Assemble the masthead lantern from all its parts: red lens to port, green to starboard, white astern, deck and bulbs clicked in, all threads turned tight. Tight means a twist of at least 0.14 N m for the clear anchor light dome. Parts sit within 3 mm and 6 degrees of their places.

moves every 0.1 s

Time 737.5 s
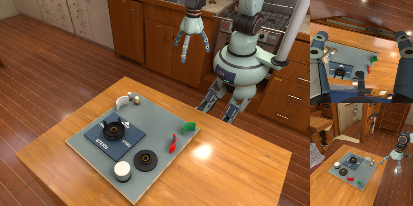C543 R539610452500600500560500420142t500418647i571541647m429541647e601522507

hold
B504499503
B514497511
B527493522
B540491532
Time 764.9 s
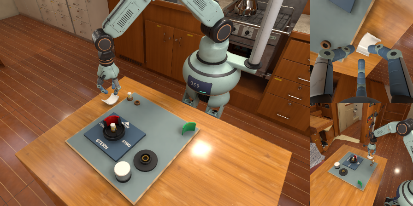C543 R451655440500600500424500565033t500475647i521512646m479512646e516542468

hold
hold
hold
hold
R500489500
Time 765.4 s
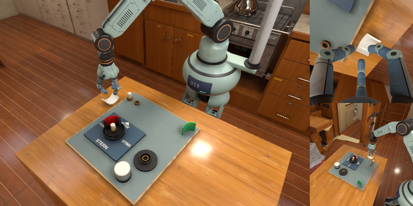C543 R451655440500600500424500565033t500475647i521513646m479512646e516542468

R499478502498500498500
R496480506490499490500
R493491510481498481500
R491503510475498476500
R492510508472498474500
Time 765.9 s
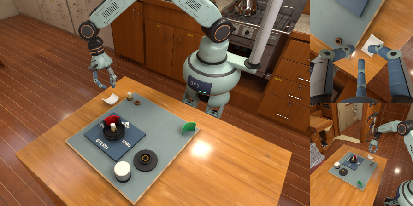C543 R449649443528592472428539558033t500475647i521513646m479512646e508547476

R495515505472498475500
R497516503475498478500
R499510502485499487500
R500504501494500495500
hold
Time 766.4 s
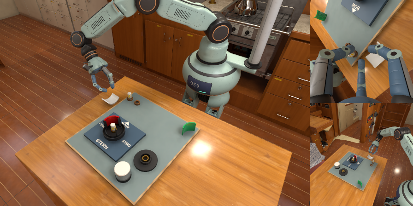C543 R448653443549570449441570540033t500475647i521513646m479512646e493567484

hold
hold
hold
R501501500
hold
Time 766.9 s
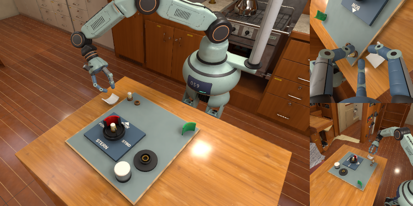C543 R449653443550570449441570540033t500475647i521513646m479512646e493567484

R500501500
hold
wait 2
Rt500504500i503502500m497502500
Rt500507498i505503502m495503502
Rt500509496i505503501m495503501
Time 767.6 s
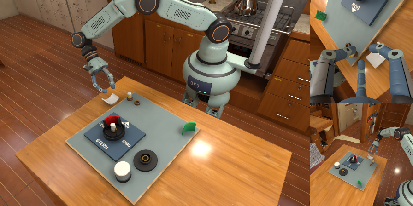C543 R449653443550570449441570540035t500480646i524514647m476514647e493567484

Rt500509496i506503501m495503501
Rt500509496i505503501m495503501
Rt500509495i505503501m495503501
Rt500509495i505503501m495503501
Rt500508494i504502500m496502500
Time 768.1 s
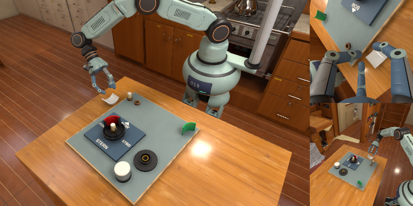C543 R449653443550570449441570540036t500494638i531518649m469518649e493567484

Rt500508494i504502500m496502500
Rt500508494i504502500m496502500
Rt500507495i504502500m496502500
Rt500506496i504502500m496502500
Rt500506496i504502500m496502500
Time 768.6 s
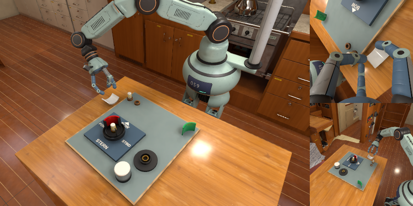C543 R449653443550570449441570540044t500506631i537521649m463521649e493567484

Rt500507493i504502500m496502500
R500499500t500506496i504502500m496502500
Rt500506496i504502500m496502500
Rt500506495i503502499m497502499
Rt500505495i503502499m497502499
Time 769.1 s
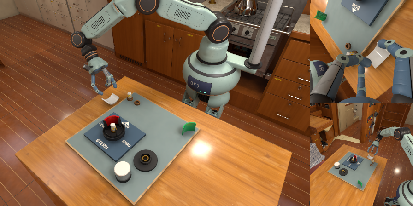C543 R449653443550570449441570540057t500514624i541524648m459524648e493567484

Rt500505495i503502499m497502499
Rt500505495i504502500m496503500
R500504501t500505495i504502500m496503500
R499512502499500501500t500505495i504502500m496503500
R499519503498500501500t500505494i503502499m496502499
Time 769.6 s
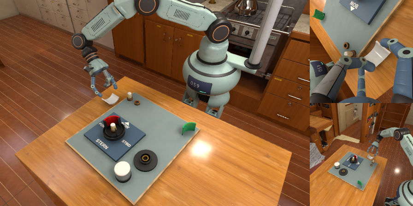C543 R448656444549570448441570539071t500523615i547527648m453527648e492569485

R500520502497500501500t500505494i503502499
R500519501497500501500i503502499m497501499
R500518501498500501500t500502497
R500513500499500501500t500501498
R500506500
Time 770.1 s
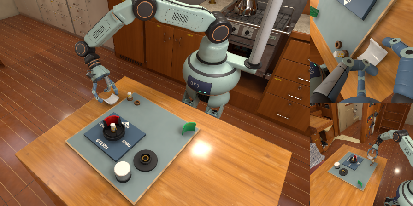C543 R448665444548569446440571536079t500527609i550529647m450529647e490574485

Rt500499500
hold
R500500500
Rt500500499i494497500m506497500
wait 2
Rt500500499i495497500m505497500
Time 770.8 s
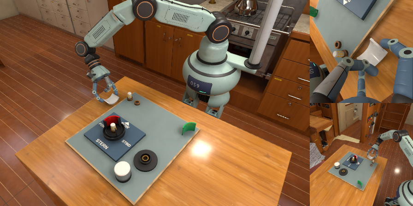C543 R448665444548569446439571536072t500526608i546527647m454526647e490574485

Rt500500499i495497500m505497500
Rt500500499i495497500m505497500
Rt500501498i495497500m505497500
Ri495497500m505497500
Rt500501498i495497500m505497500
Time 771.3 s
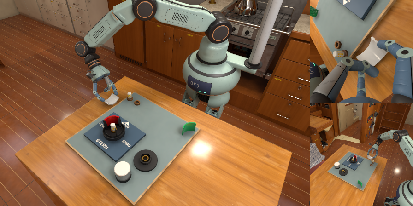C543 R448665444548569446439571536064t500527606i540523647m460522647e490574485

Ri495498499m506498499
Rt500500498m505499499
Rt500500498m505500499
Rt500501498m504500500
Ri505503500m495503500
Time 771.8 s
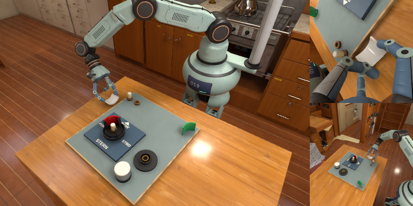C543 R448665444548569446439571536063t500528603i540522647m460521646e490574485

hold
Ri506503500m494503500
Ri505503500m495503500
Ri505504500m495504500
Ri504504500m495504500
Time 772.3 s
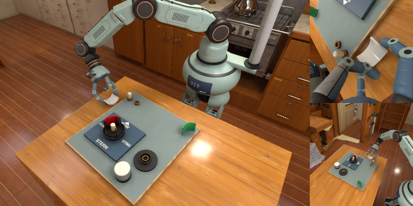C543 R448665444548569446439571536074t500528602i547526647m453526647e490574485

Rt500500499i503503500
hold
Rt500500501
Rt500500501
hold
hold
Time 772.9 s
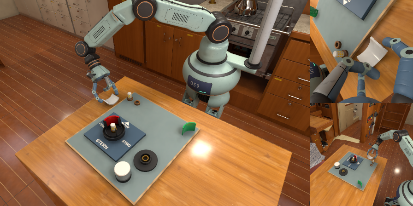C543 R448665444548569446439571536080t500529603i550529647m450528647e490574485

Rt500500499
R500501500
R501503499
R501504499
Rt500500501
hold
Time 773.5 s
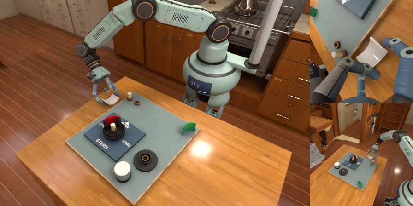C543 R449666444548569446439571536080t500529602i550529647m450528647e490575485

hold
Rt500499499
Ri494497500m506497500
hold
hold
Rt500501501i495497500m506497500
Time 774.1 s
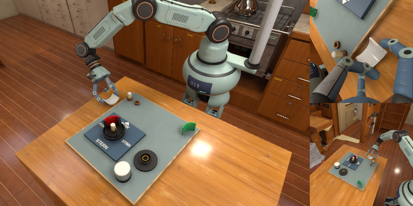C543 R448666444548569446439571536072t500528601i545526647m455526647e490575485

Ri495497500m506497500
Ri495497500
Ri494497500m506497500
Rt500500499
hold
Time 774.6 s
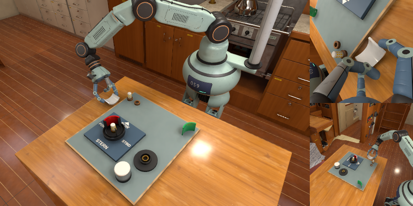C543 R448666444548569446439571536068t500529602i543523647m457523647e490575485

Ri495499500m505499500
Rt500500501
hold
hold
R500487500501500501500
R500473500502500503500
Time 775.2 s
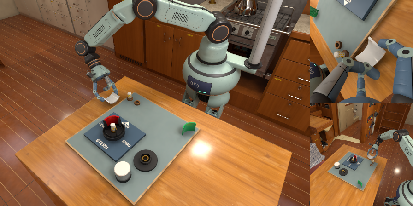C543 R448663444547570446439570537068t500529603i543523647m457523647e491573485

R501467499507500509500
R504469497513500515500
R508473493516500518500
R512478489517501518500
R517486485517501518500
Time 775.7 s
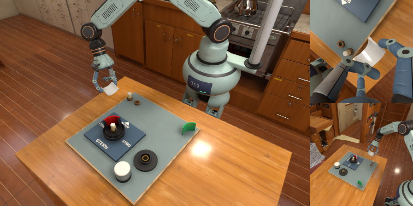C543 R452649441523591466424539552068t500529603i543523647m457523647e506548479

R520492483517500519500
R522497481517500519500
R523499480517500518500
R522499480517500518500
R522499480517500519500
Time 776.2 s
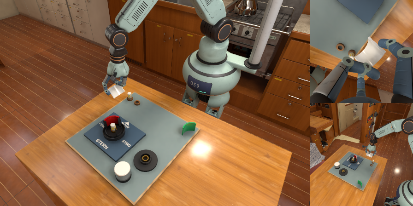C543 R463648432490599497418493557068t500529603i543523647m457523647e527533468

R522501481516500519500
R522503481516500519500
R520508482517501518500
R516514485517501518500
R511522490517500519500
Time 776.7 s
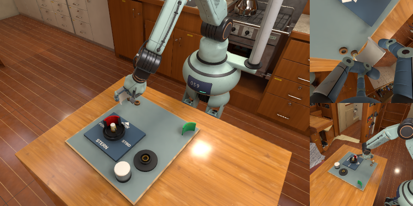C543 R472653423458586527428450548068t500529603i543523647m458523647e537534454

R506527494515500518500
R502529497510500512500
R500526500505500506500
R499516501
hold
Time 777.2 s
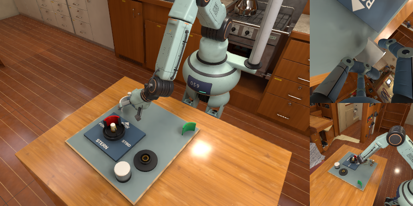C543 R473664422445575538437434540068t500529603i543523647m458523647e536546440

hold
hold
R500505500501500503500
R500511500503500506500
R501513500503500505500
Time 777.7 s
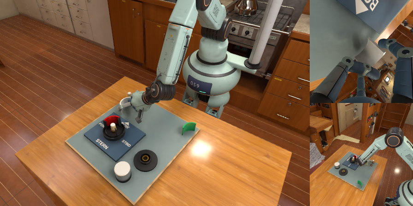C543 R473667422442571540441429539068t500529603i543523647m458523647e535549438

R500510500
R500506500
hold
R500501500
hold
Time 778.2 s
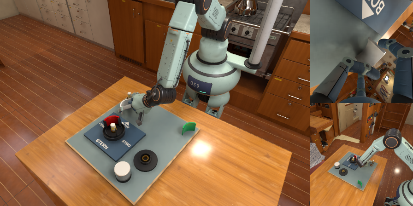C543 R473669422441570540441429538068t500529603i543524647m457523647e535552436

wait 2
Ri505503500m495503500
hold
Rt500500499i506503500m494503500
Ri505503500m495503500
Ri505504500m495504500
